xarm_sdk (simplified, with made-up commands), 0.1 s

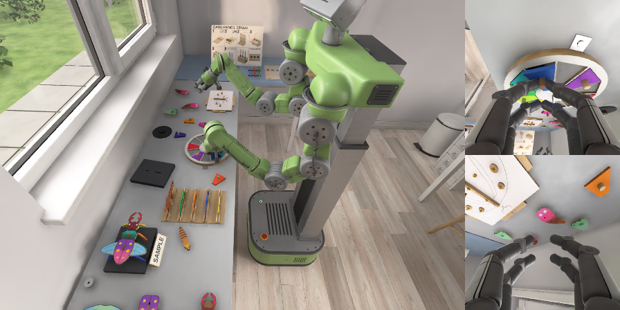R 530 -460 158, 50 -40 -77, 61 79 0, 24, tips 18 -20 146, 18 20 147, -18 20 147, -18 -20 147. L 436 -35 55, 9 -52 -85, 99 16 0, 7, tips 18 11 146, 18 -12 146, -18 -8 144, -18 6 144. Base. Camera 355 803 840, -1 -72 -70, -100 0 2
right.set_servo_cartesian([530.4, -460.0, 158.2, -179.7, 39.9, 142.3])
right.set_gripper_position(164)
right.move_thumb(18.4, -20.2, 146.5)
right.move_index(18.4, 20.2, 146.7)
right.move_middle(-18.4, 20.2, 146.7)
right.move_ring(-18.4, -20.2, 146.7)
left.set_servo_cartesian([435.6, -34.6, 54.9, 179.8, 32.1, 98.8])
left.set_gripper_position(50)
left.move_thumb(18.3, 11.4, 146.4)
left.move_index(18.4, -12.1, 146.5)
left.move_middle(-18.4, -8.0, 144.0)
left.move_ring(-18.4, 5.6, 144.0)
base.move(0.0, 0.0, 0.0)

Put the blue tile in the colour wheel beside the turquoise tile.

right.set_servo_cartesian([530.5, -460.1, 158.1, -179.7, 39.9, 142.4])
right.move_thumb(18.4, -20.3, 146.5)
right.move_index(18.4, 20.5, 146.8)
right.move_middle(-18.4, 20.5, 146.8)
right.move_ring(-18.4, -20.5, 146.8)
left.set_servo_cartesian([436.0, -33.3, 53.8, 179.9, 32.0, 99.4])
left.set_gripper_position(0)
left.move_thumb(18.3, 5.5, 144.3)
left.move_index(18.4, -4.1, 143.5)
left.move_middle(-18.4, -5.7, 143.2)
left.move_ring(-18.4, 3.8, 143.1)
base.move(-0.1, 0.2, 0.0)
